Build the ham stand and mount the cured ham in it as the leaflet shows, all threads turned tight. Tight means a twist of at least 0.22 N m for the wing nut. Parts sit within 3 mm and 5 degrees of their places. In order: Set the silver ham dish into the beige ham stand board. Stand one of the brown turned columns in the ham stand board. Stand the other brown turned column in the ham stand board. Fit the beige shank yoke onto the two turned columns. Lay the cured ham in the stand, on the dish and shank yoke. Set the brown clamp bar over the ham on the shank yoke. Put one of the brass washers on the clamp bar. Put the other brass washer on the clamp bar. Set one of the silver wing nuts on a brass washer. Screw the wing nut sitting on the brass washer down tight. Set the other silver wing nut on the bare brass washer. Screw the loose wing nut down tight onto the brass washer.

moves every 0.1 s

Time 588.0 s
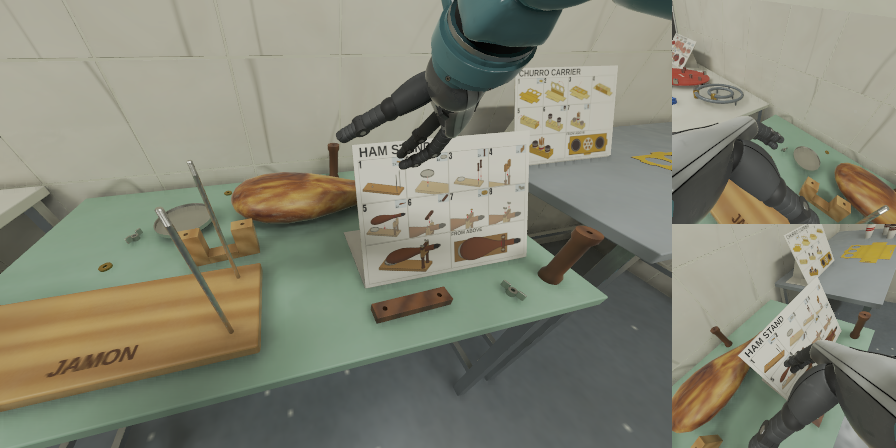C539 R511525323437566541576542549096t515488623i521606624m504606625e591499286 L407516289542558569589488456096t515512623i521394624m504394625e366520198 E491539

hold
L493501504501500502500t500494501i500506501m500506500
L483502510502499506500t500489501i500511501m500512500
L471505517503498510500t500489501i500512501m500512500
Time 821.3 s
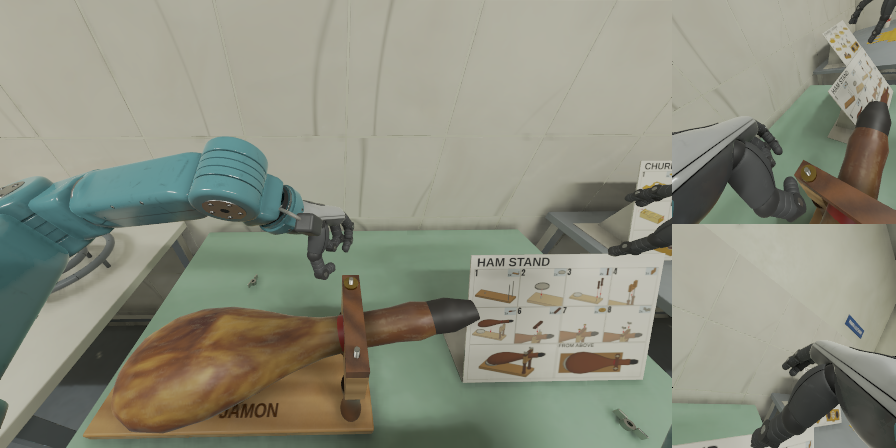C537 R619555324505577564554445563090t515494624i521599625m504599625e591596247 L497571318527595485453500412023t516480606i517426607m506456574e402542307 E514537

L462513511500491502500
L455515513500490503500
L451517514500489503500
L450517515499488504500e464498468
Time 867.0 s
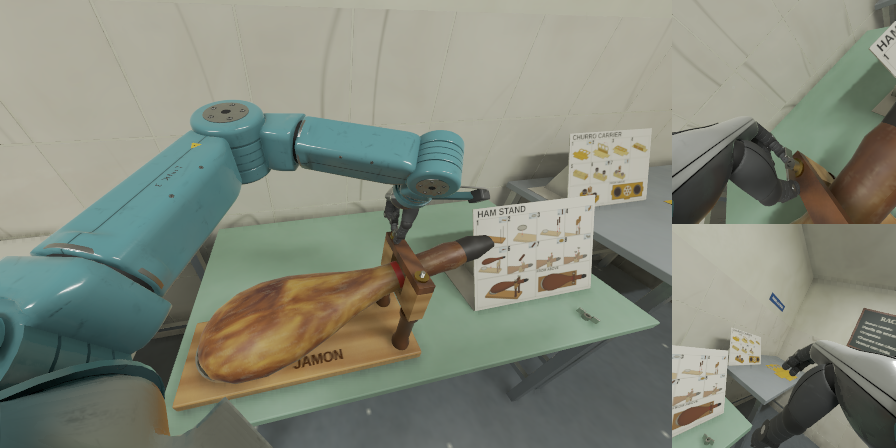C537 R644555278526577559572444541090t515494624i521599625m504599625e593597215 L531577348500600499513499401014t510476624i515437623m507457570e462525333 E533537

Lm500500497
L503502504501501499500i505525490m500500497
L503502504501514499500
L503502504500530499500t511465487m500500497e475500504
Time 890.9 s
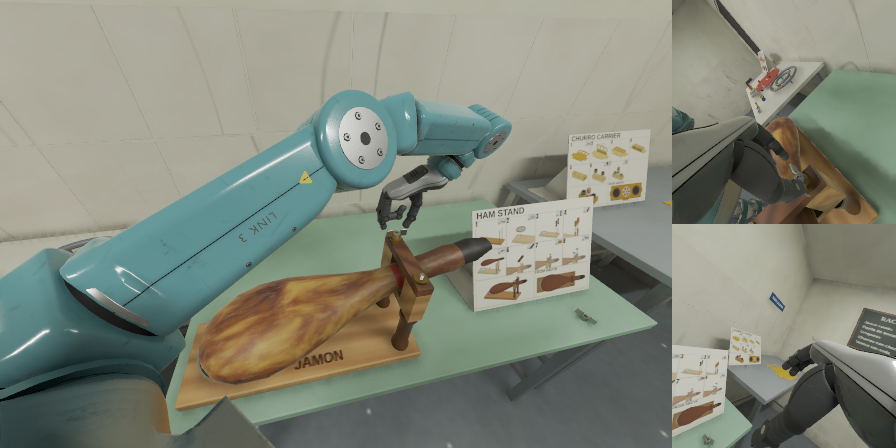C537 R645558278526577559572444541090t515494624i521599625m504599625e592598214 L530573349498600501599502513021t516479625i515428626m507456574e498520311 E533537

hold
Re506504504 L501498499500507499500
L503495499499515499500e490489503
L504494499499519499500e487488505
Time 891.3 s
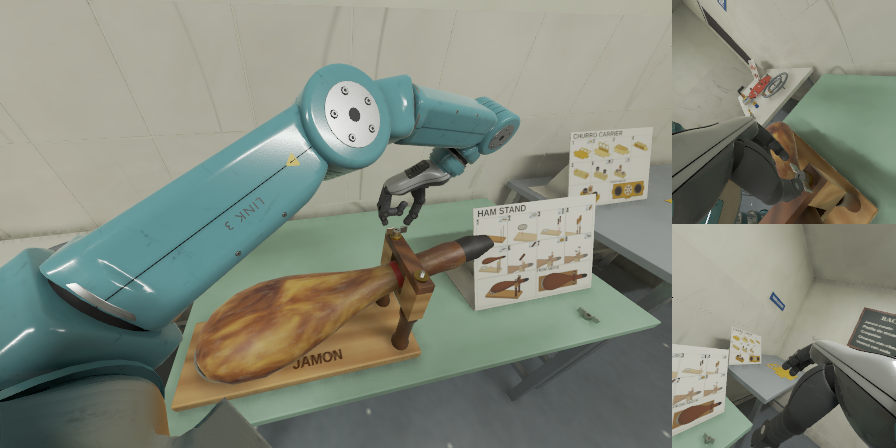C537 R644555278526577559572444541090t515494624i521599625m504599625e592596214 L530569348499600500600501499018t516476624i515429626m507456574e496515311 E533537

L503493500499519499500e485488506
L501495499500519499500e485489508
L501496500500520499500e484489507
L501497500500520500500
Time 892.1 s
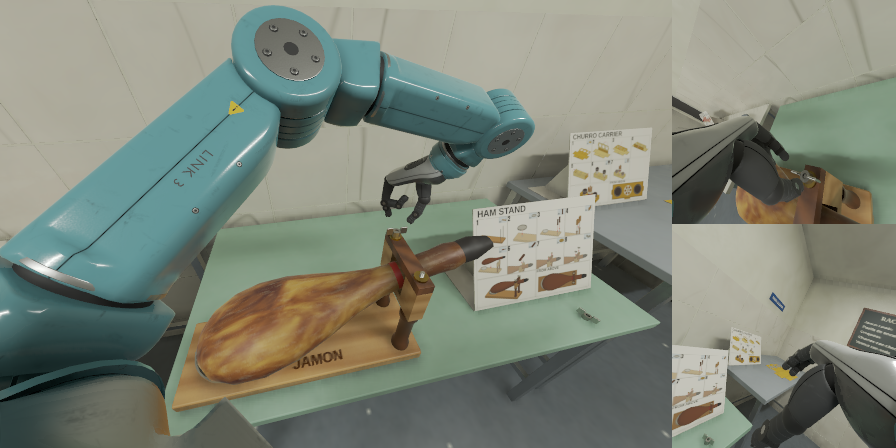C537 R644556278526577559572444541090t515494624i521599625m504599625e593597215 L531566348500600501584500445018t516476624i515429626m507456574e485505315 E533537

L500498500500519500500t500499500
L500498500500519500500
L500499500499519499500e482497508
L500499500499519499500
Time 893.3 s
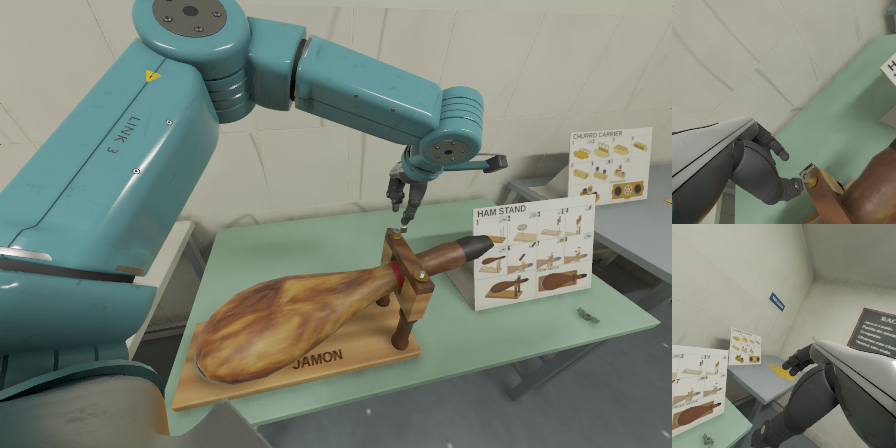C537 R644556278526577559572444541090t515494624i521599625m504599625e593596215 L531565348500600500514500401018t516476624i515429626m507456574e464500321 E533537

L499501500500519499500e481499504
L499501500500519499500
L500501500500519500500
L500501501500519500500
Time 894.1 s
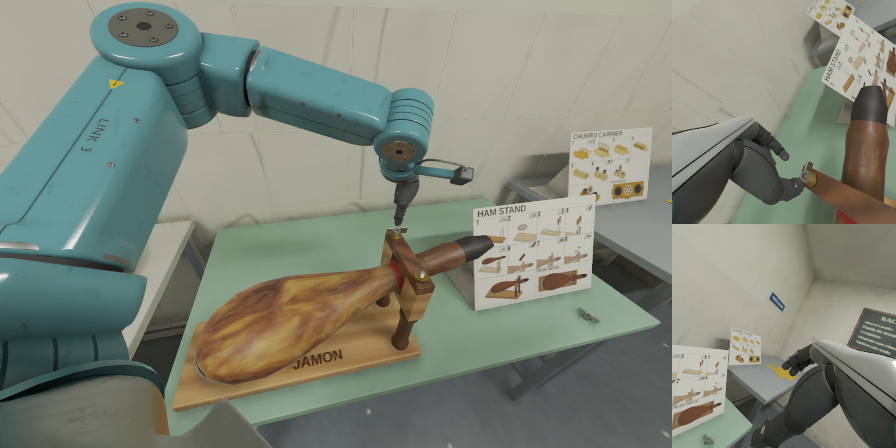C537 R644556278526577559572444541090t515494624i521599625m504599625e593596215 L531566348500600501464501407018t516476624i515429626m507456574e450503325 E533537

L500500500500506499500
L500501500499504499500
L500501500499502500500
hold
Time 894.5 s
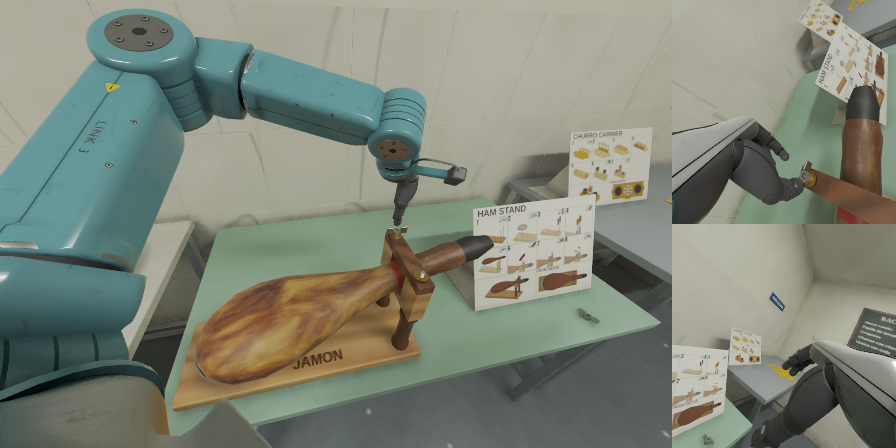C537 R644556278526577559572444541090t515494624i521599625m504599625e593596215 L531566348500600500459500409018t516476624i515429626m507456574e448504326 E533537

L500500500
Le500496498
hold
hold
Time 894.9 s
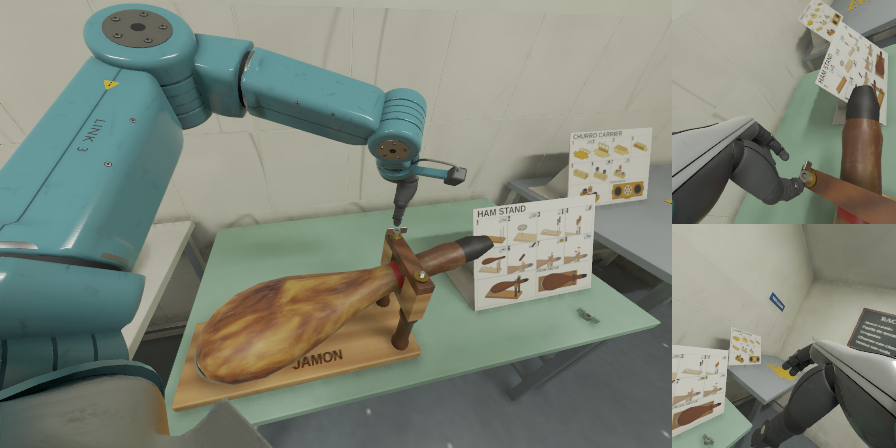C537 R644556278526577559572444541090t515494624i521599625m504599625e593597215 L531566348500600500459500409018t516476624i515429626m507456574e448503326 E533537

hold
hold
L500510500
L500521500
L500527500
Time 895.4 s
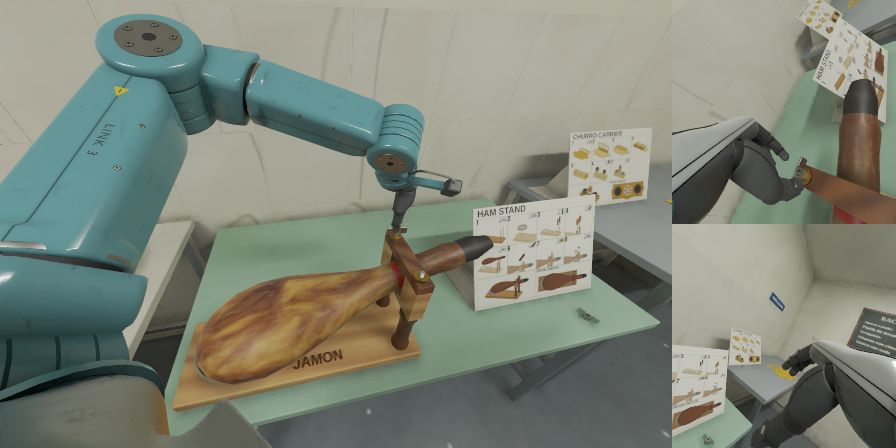C537 R644556278526577559572444541090t515494624i521599625m504599625e593597215 L531572348500600500459500409018t516476624i515429626m507456574e449505327 E533537

L500524500
L500515499
hold
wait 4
L500500501
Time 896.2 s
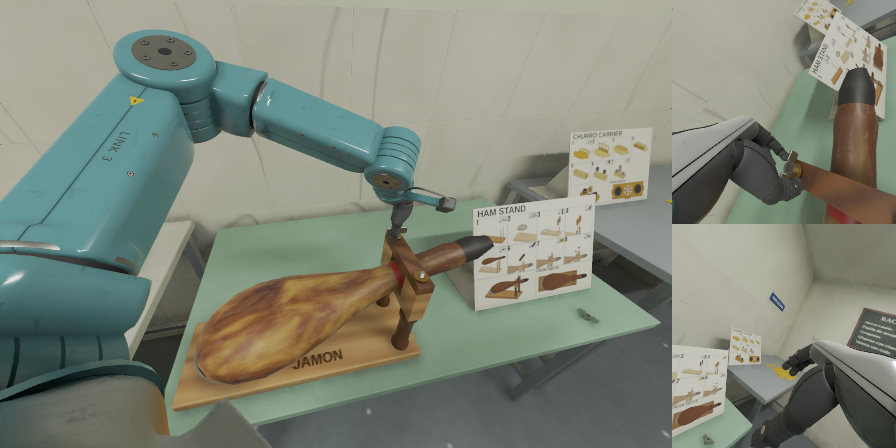C537 R644556278526577559572444541090t515494624i521599625m504599625e593597215 L531577348500600500459500409018t516476624i515429626m507456574e450508328 E533537

hold
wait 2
Lt500497500i500505500
L501501500
Lt500497500i500505500
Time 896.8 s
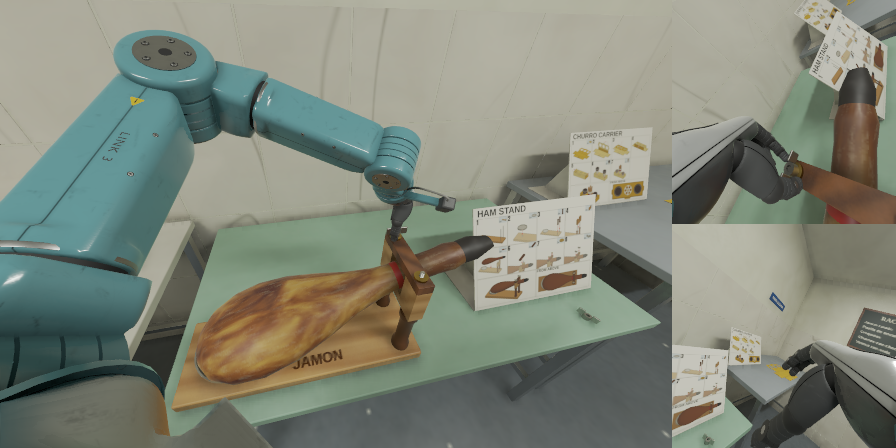C537 R644556278526577559572444541090t515494624i521599625m504599625e593597215 L531577348500600500459500409014t516474624i515432626m507456574e450508328 E533537

Lt499497500i500504500
Lt499497500i500503500
L499500500500503500500t499497500
L500500500500517500500t500497500e486503502
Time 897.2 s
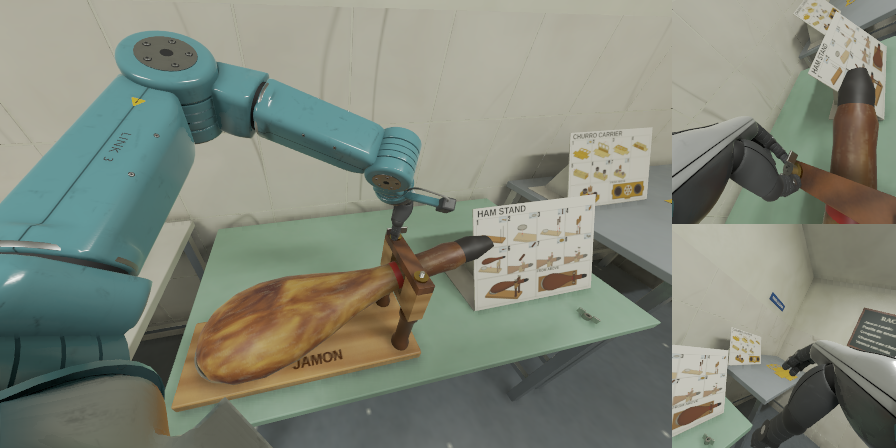C537 R644556278526577559572444541090t515494624i521599625m504599625e592597215 L531577348500600500458500409009t515470624i516436626m507456574e450508328 E533537

L500500500500531500500i500504499
L499500500500538500500t501492498i502511497m500500497
L499500500500538499500t502485495i503517494e477513504
L500500500500533499500t501489496i502514495m500500497
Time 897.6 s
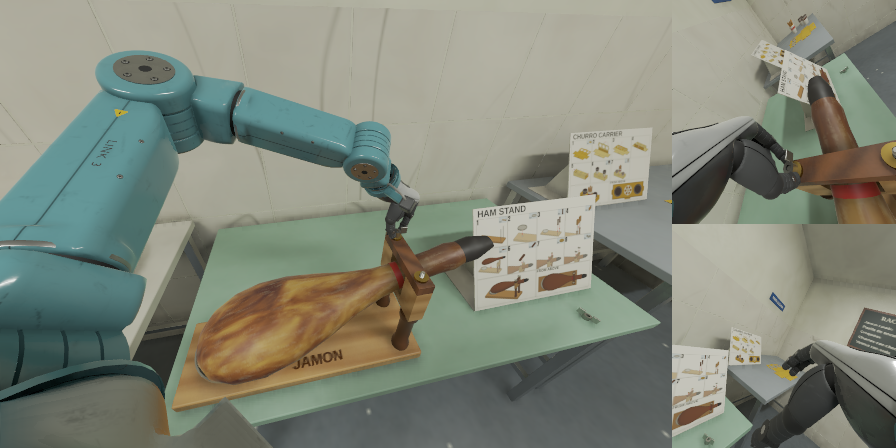C537 R644556278526577559572445541090t515494624i521599625m504599625e593597214 L531578348500600500420500440004t517467624i516439625m507456572e440513330 E533537

L501499500500527499500i502513496m500500497
L501499499500522500500t496489497i502514496m500500497
L501499498500519500500t494488496i503515495m500500497
L501499497500517500500t491488497m500500497
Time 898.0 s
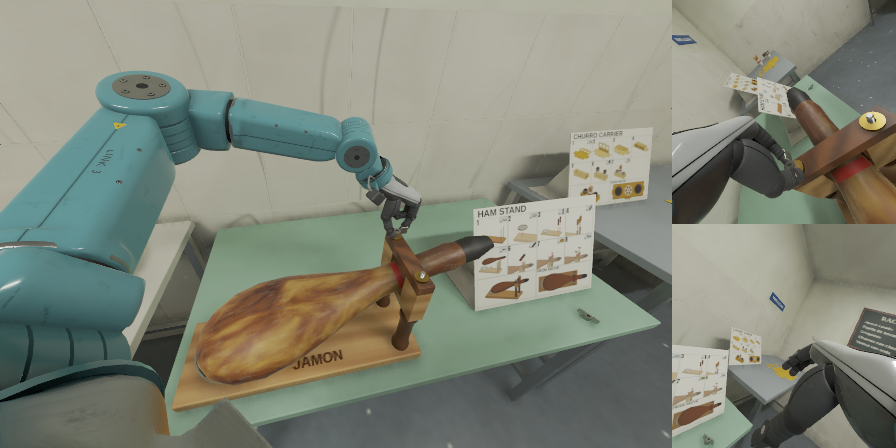C537 R644556278526577559572445541090t515494624i521599625m504599625e593597214 L531578349500600500405500468004t524467623i515439625m507456569e437517331 E533537

L501499497500514500500t493489497m500500497
L500500499500498500500t492491498i502514496m500500497
Lm500500497
Lm500500497
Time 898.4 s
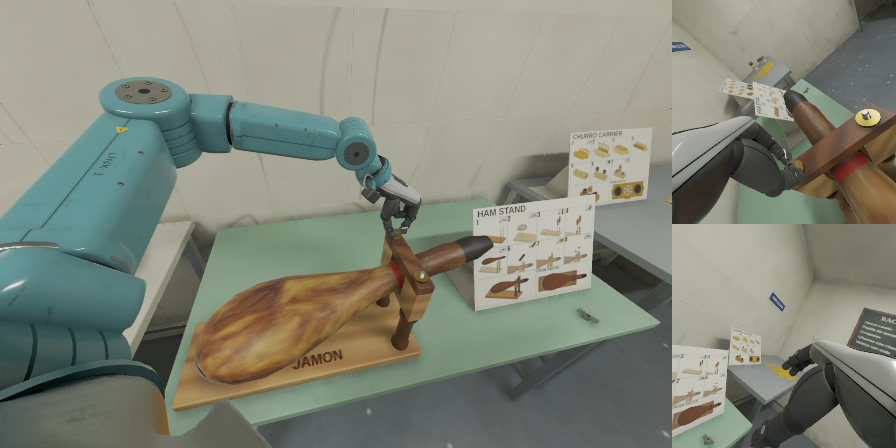C537 R644556278526577559572444541090t515494624i521599625m504599625e592597215 L531578349500600500404500471004t523467624i515440625m507456565e437518332 E533537

Lt494489497m500499498
hold
Lt495491498i502511497m500499499
L500500499500496500500t498497499i501505499m500501500
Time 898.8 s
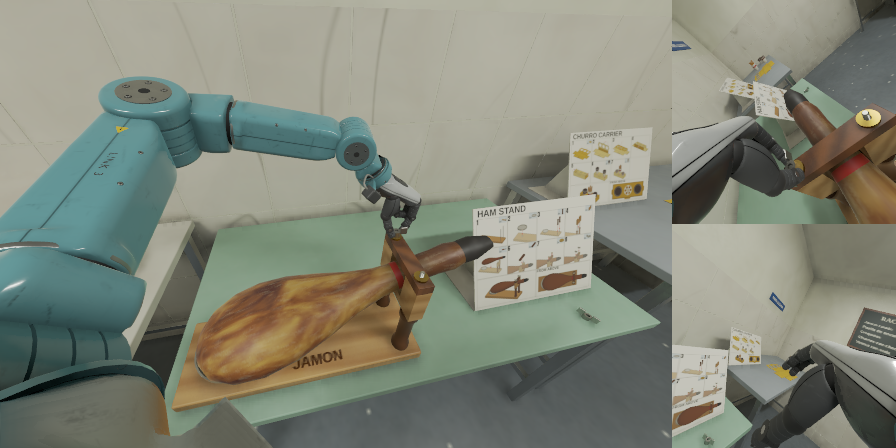C537 R644556278526577559572444541090t515494624i521599625m504599625e593597214 L531578349500600500405500470005t523467624i515440626m507455563e437518331 E533537

L500500499500491500500t500501500i500500499
L500500499500488500500t500502500i500499500m500501501
L500498500500488500500t500502500i500498500
L500488500500492500500t500503500i500498500
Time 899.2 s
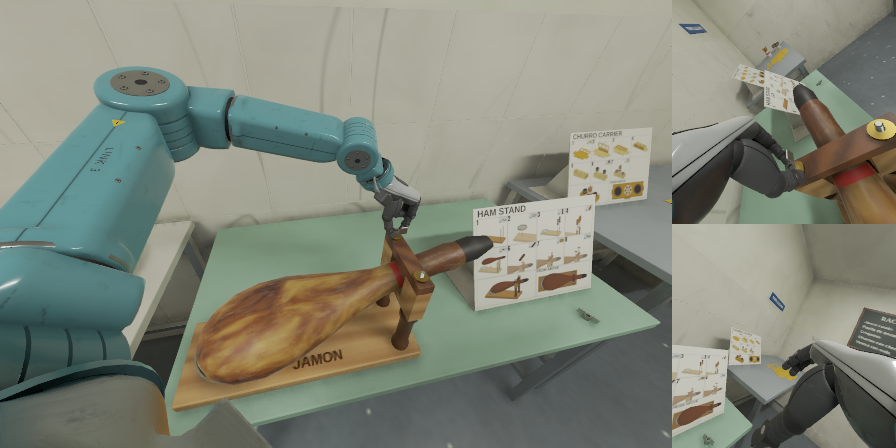C537 R644556278526577559572444541090t515494624i521599625m504599625e592597214 L531577349500600500411500455007t523469624i515438626m507456564e438516331 E533537

L500476500t499505500i499494500m500500501e499487495
L500468500500499500500t496509500i499490500m500502503e499485494
L500468500t495507500i500491500m499501507e499486494
L500479500t494505500i500495500e500493497
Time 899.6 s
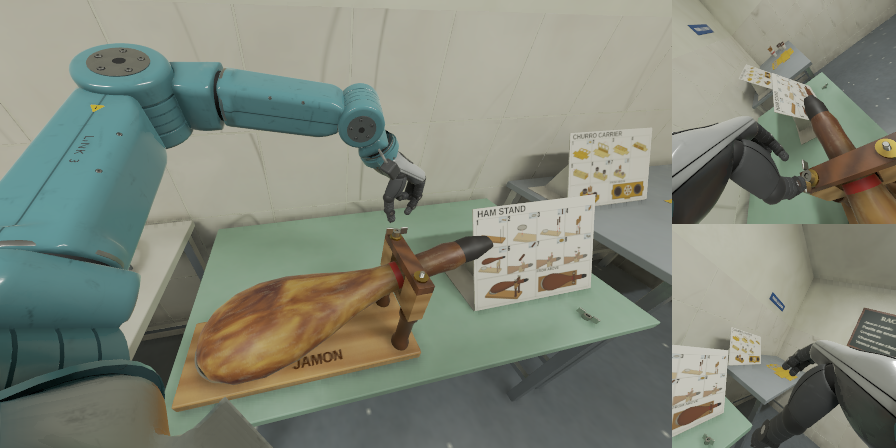C537 R644556278526577559572444541090t515494624i521599625m504599625e592597215 L531566349500600500412500453018t520477624i515429626m507458567e437510329 E533537

Lm500499506
Lm500499504
L500500500m500500502
Lt499500500m500499502
hold
Lt499500500
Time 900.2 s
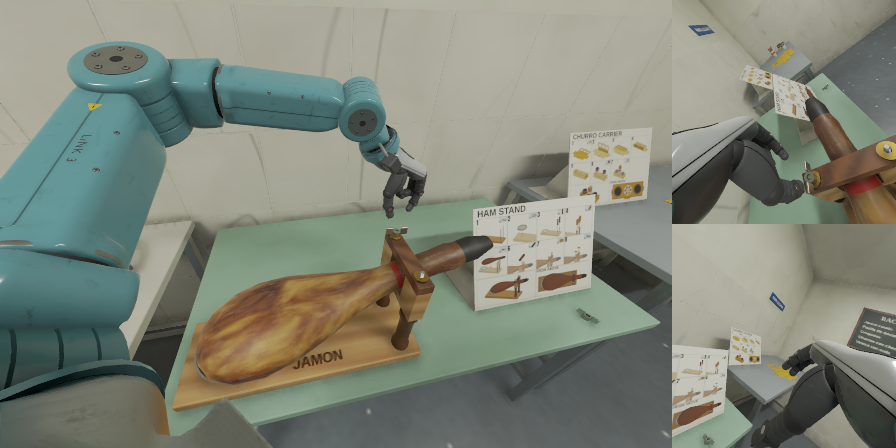C537 R644556278526577559572444541090t515494624i521599625m504599625e592597214 L531564349500600500412500453022t515479624i515427626m507456574e437510328 E533537

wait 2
Ri499501500
Rt500499500i498502500m500486499
Rt500496499i496504499m500464488
Rt500495499i495505499m502449465
Rt500495499i496504499m502461456
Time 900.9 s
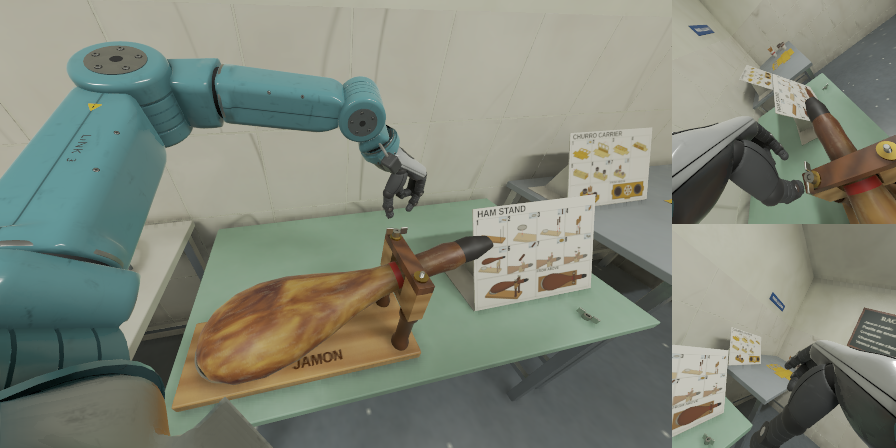C537 R644556278526577559572444541074t515490623i517604624m505554603e592597214 L531564349500600500412500453022t515479624i515427626m507456574e437510328 E533537

Rm502480466
hold
Rm500498493
Rm500500495
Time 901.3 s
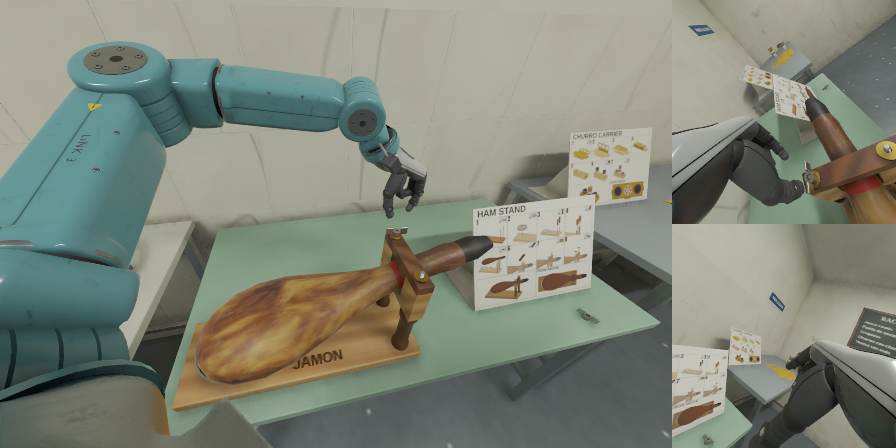C537 R644556278526577559572444541071t515488623i516604624m506543577e592597214 L531564349500600500412500453022t515479624i515427626m507456574e437510328 E533537

L497500502501499499500
L488498508502495495500
L479496515503490492500
L474495519504487489500
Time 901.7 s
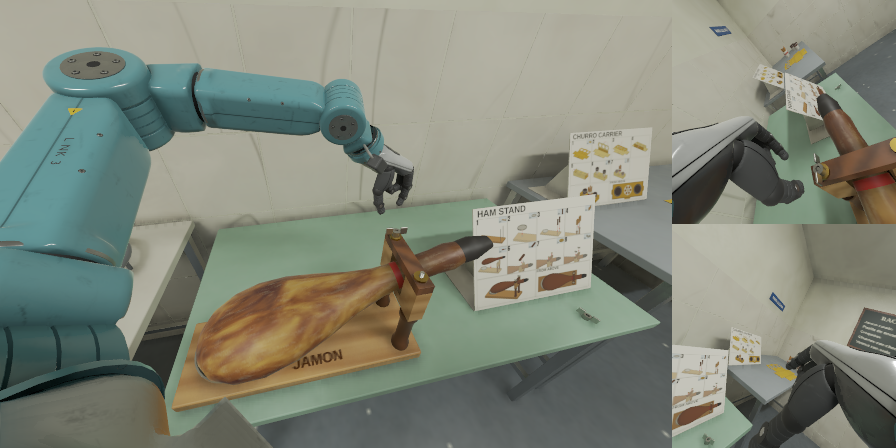C537 R644556278526577559572444541071t515488623i516604624m506544574e593597214 L525563353508600504417509445022t515479624i515427626m507456574e431511328 E533537

L472495519505486489500
L472495519505486489500e465511492
L472495520505486489500e468511491
L472495520505486488500
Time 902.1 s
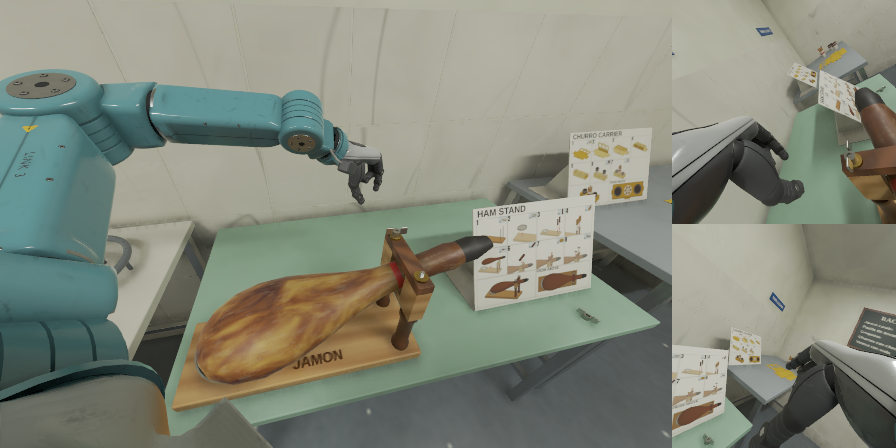C537 R644556278526577559572444541071t515488623i516604624m506544574e592597214 L514560362523596514433526431022t515479624i515427626m507456574e416516325 E533537

L472495520504486488500
L473495520504486489500
L473495520505486489500
L473496520505486489500
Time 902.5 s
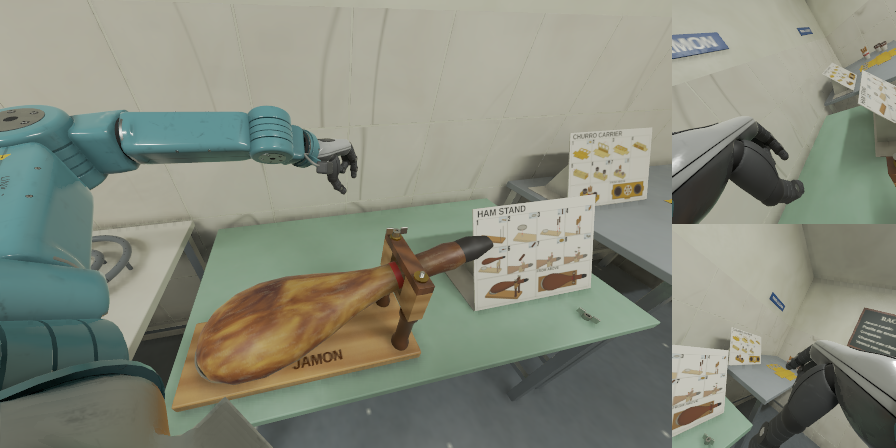C537 R644556278526577559572445541071t515488623i516604624m506544574e592597214 L504558370534591524451539422022t515479624i515427626m507456574e405524321 E533537

L472496519505486489500
L472496519505486489500
L473495519505487488500
L475496519504487489500
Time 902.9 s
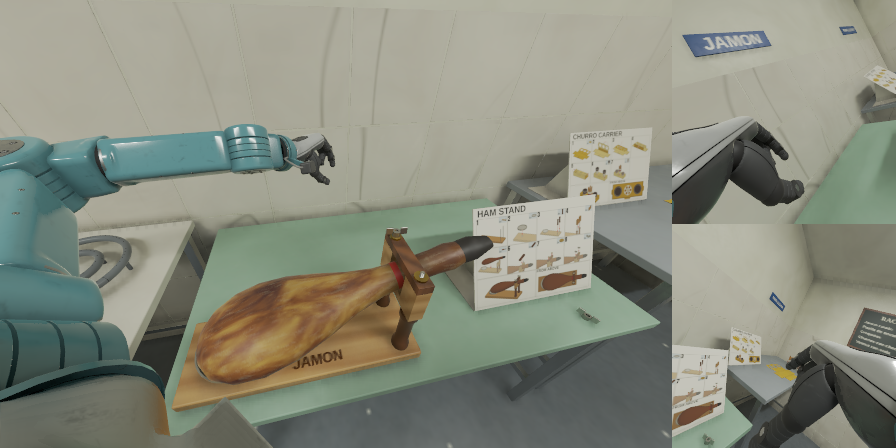C537 R644556278526577559572444541071t515488623i516604624m506544574e593597215 L492556379543581539477552418022t515479624i515427626m507456574e397532316 E533537

L478496517504488491500
L487498510503493494500
hold
L500500500500500500500
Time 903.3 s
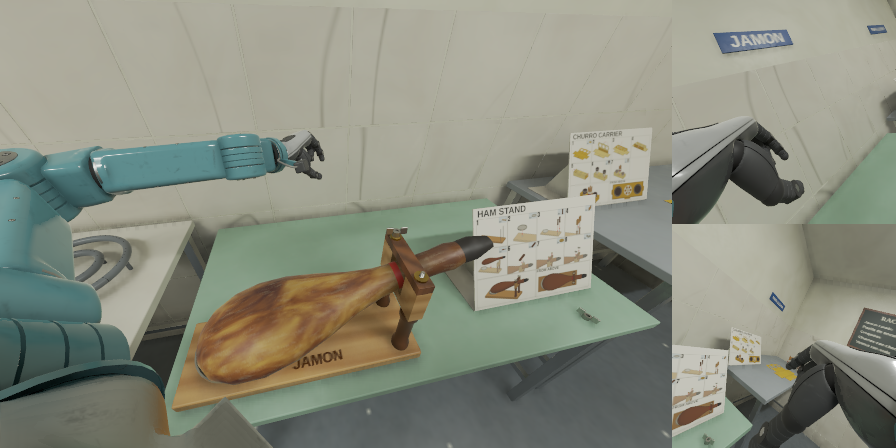C537 R644556278526577559572444541071t515488623i516604624m506544574e593597214 L487555383546577546488556418022t515479624i515427626m507456574e394535314 E533537

hold
hold
hold
B501499503
B504495512
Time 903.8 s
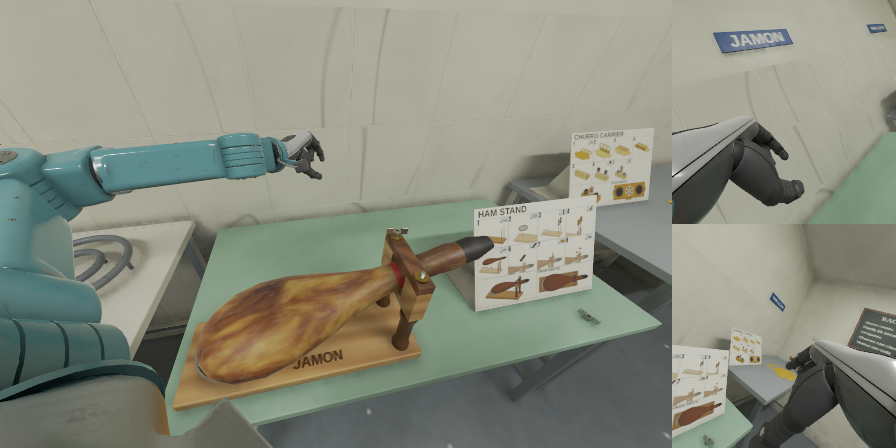C537 R644556278526577559572444541071t515488623i516604624m506544574e592597214 L487555383545577545488556418022t515479624i515427626m507456574e394535315 E533537

B508488526
B512482540
B515477552
B518474561
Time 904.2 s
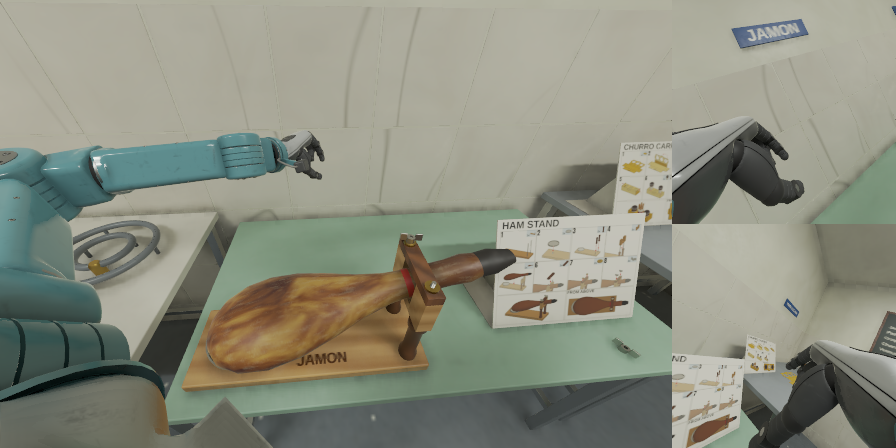C537 R644556278526577559572444541071t515488623i516604624m506544574e591597212 L487555383545577545488556418022t515479624i515427626m507456574e395535317 E533537

B521471567
B522469570
B522469571
B522471568
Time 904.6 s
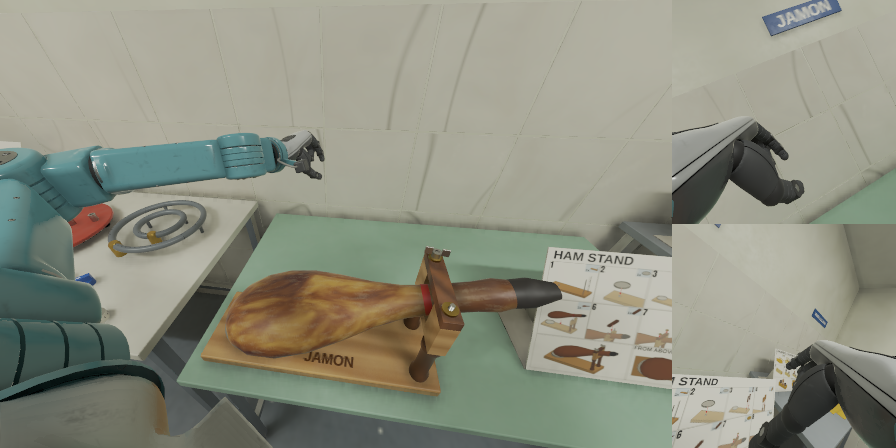C537 R644556278526577559572445541071t515488623i516604624m506544574e592597215 L487555383545577545488556418022t515479624i515427626m507456574e394535314 E533537

B520474562
B516477554
B513481543
B509487530
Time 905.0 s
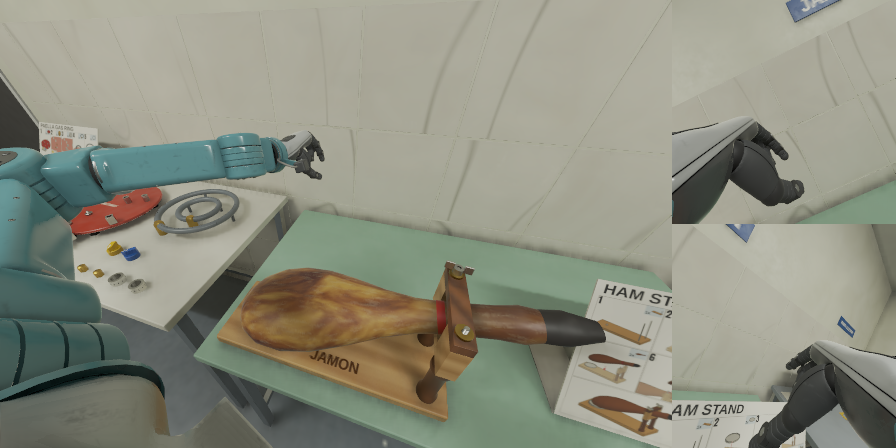C537 R644556278526577559572445541071t515488623i516604624m506544574e591597214 L487555383545577545488556418022t515479624i515427626m507456574e394535316 E533537

B504494516
hold
hold
hold
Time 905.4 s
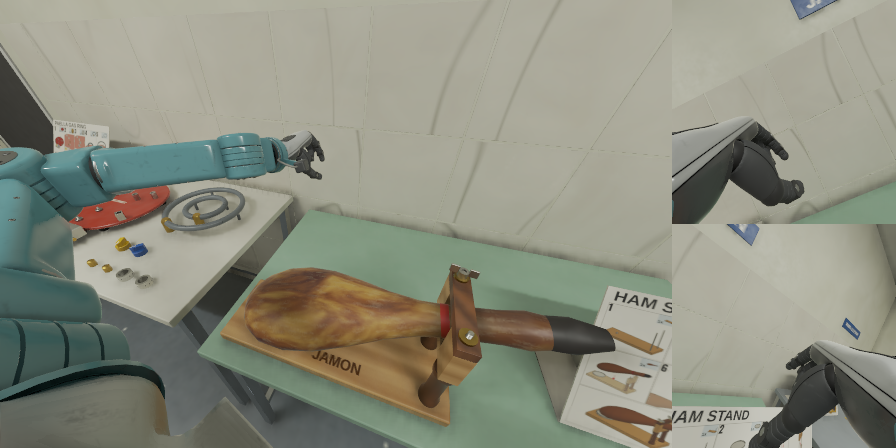C537 R644556278526577559572444541071t515488623i516604624m506544574e593597215 L487555383545577545488556418022t515479624i515427626m507456574e394535315 E534537

hold
hold
hold
E498500
E485500
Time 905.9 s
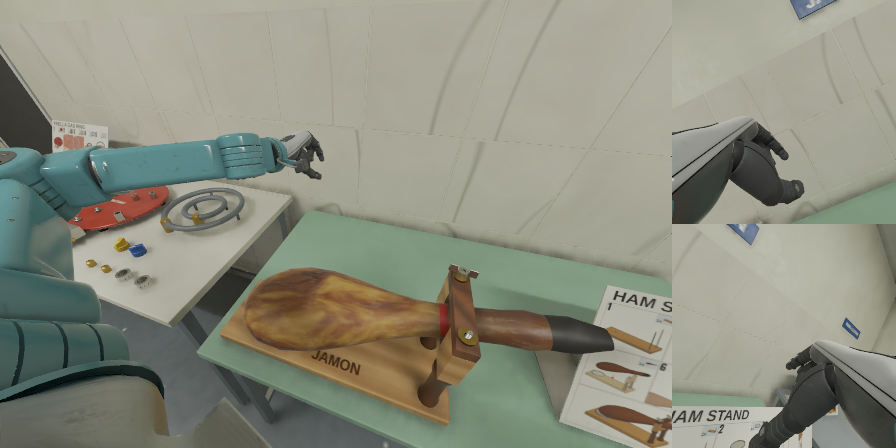C537 R644556279525577559572444542071t515488623i516604624m506544574e593597215 L486555383545577545488556418022t515479624i515427626m507456574e394535314 E533537

E460500
E427500
E396500
E372500
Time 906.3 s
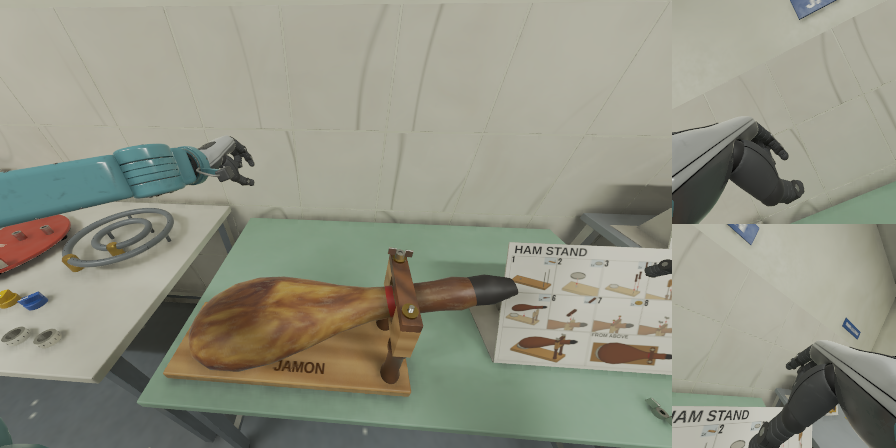C537 R626556315509577563559444559071t515488623i516604624m506544574e592597240 L447555375532577555510556417022t515479624i515427626m507456574e375535284 E518537

E361500
E362500
E377500
E403500
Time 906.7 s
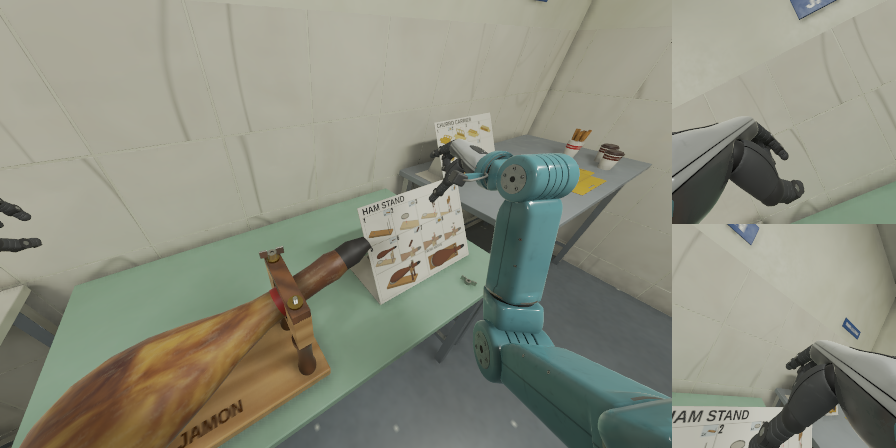C537 R546556375469577556511444582071t515488623i516604624m506544574e565597296 L367555314491577563558556440022t515479624i515427626m507456574e365535198 E481537

E437500
hold
hold
hold
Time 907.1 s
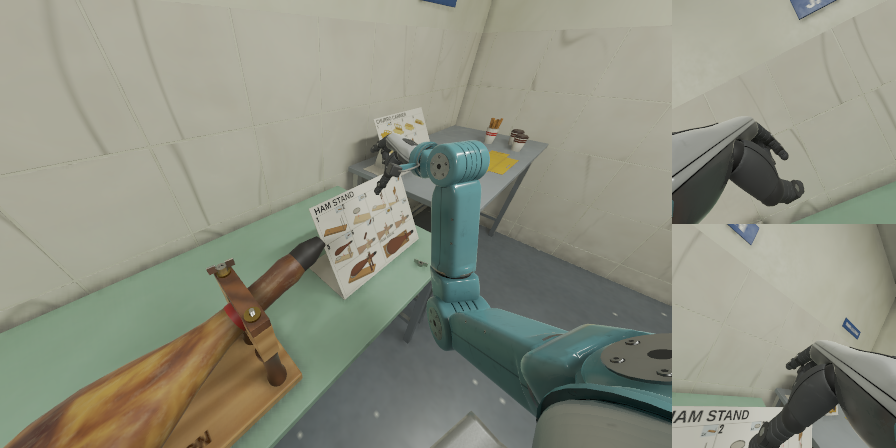C537 R522556381460577550498444583071t515488623i516604624m506544574e553597306 L355555293481577561567556450022t515479624i515427626m507456574e371535178 E472537

hold
hold
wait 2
R507511501498500498500t500509501i499495501
R515522503495501497500t500515501i499489501
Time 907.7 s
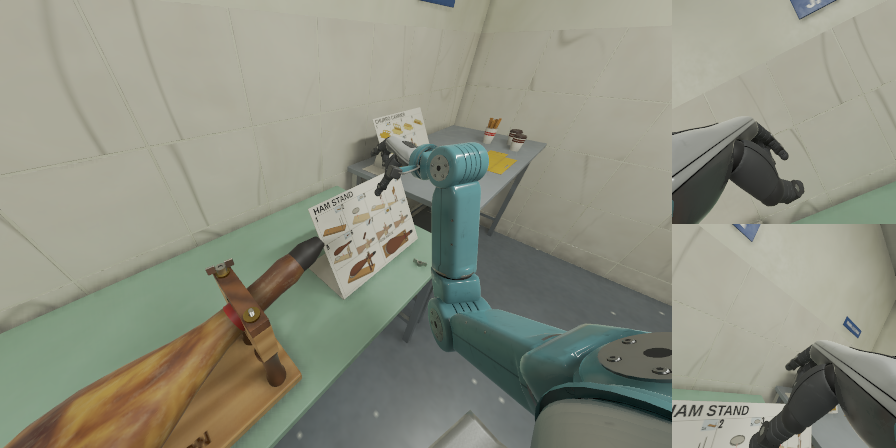C537 R523559382462579549497446584065t515493624i515600625m506544574e554597305 L355555292481577561567556451022t515479624i515427626m507456574e371535178 E472537

R522533505493502495500t500515501i500488501
R526539506491502494500t500513500i500492499
R528543506491502493500t500513500i500492499
R529544507491502493500t500514500i500490500
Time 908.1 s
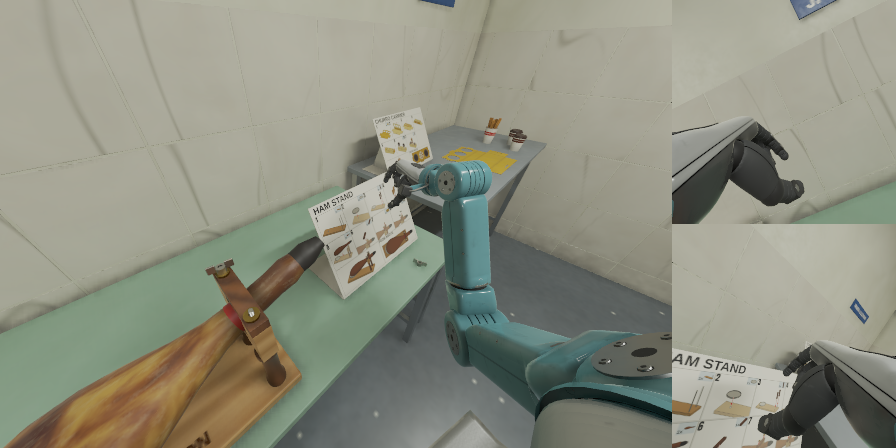C537 R534576384470587540495457590041t515510624i515587625m506544574e561600300 L355555292481577561567556451022t515479624i515427626m507456574e371535178 E472537

R529544507490502493500t500513500i500488500
R529544507490502493500t500509500i500488500
R529544506490502493500t500502500i500494500
R528544506491502493500t500501500i500495500
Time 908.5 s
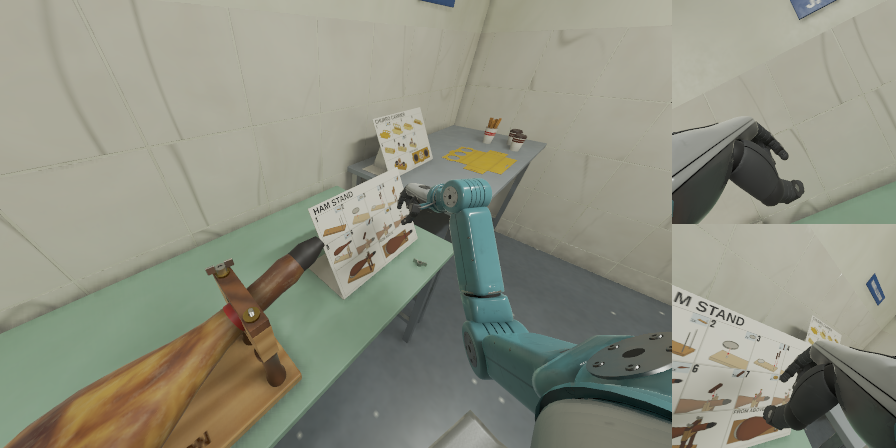C537 R545592386479593528494470595025t515520624i515576625m506544574e567602296 L355555292481577561567556451022t515479624i515427626m507456574e371535178 E472537

R528544507491502494500t500498500i500499500
R529544507491502494500t501507499i501490499m500500499
R529544507490502493500t500501500i500498500m501500500
R528545506490502493500t501507499i501492499m500500499
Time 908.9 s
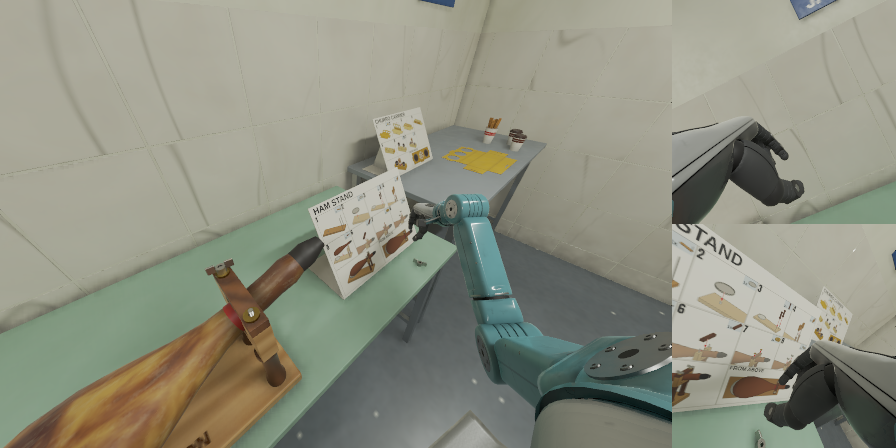C537 R559614388489598514495486599020t515522624i516570625m506544574e572602294 L355555292481577561567556451022t515479624i515427626m507456574e371535178 E472537

R528544506491502493500t500499500i500502500m500500501
R527541506492502493500
R521532505493502494500
R515522504495501496500i499502500
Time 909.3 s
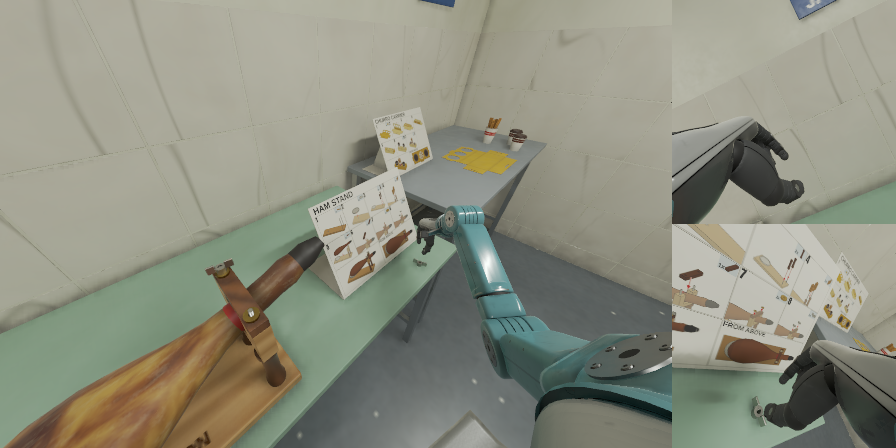C537 R570629390498600502496498600020t515522624i516571625m506544575e575600295 L354555292481577561567556451022t515479624i515427626m507456574e371535178 E472537

R509514502
R506509501499501499500
R503505500499501499500
R501502501
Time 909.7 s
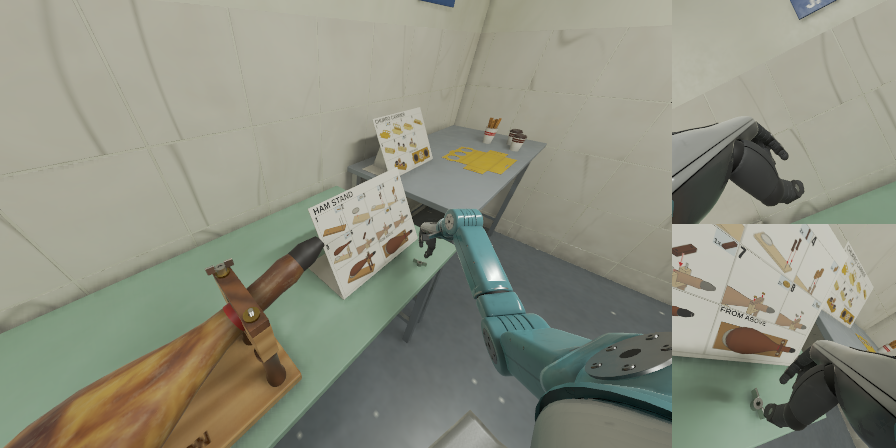C537 R572633390500600500497500600021t515522624i515572625m506544575e575599296 L355555292481577561567556451022t515479624i515427626m507456574e371535178 E472537

hold
hold
hold
R500513500
R500525500
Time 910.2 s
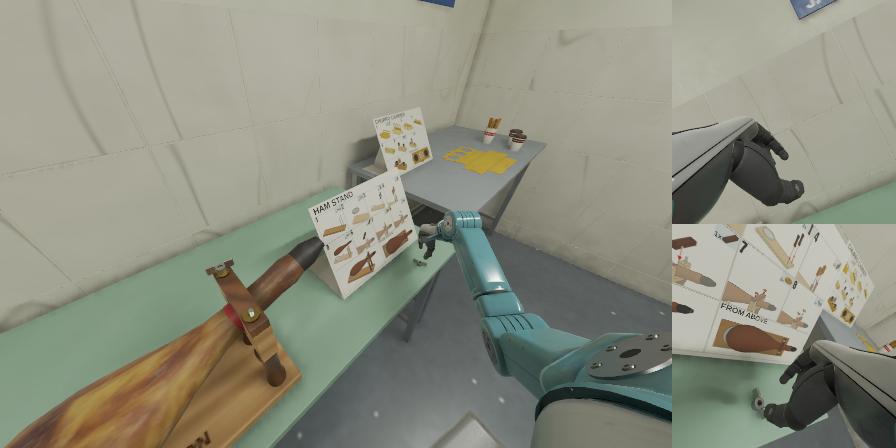C537 R572636391500600500497500600021t515522624i515572625m506544575e575599296 L355555292481577561567556451022t515479624i515427626m507456574e371535178 E472537

R500530499
R500526499
R500521499500501499500
R500516500
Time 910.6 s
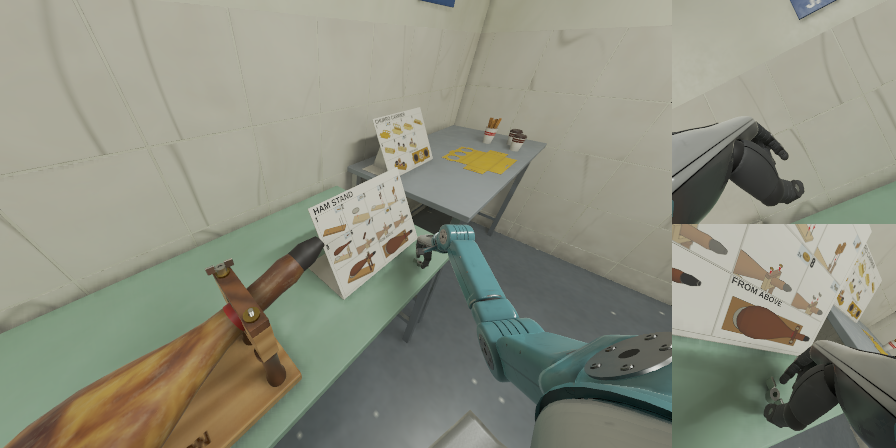C537 R572646390500600500498500600021t515522624i515572625m506544575e573601295 L355555292481577561567556451022t515479624i515427626m507456574e371535178 E472537

R500509500
hold
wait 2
Rt500504500i500496500
hold
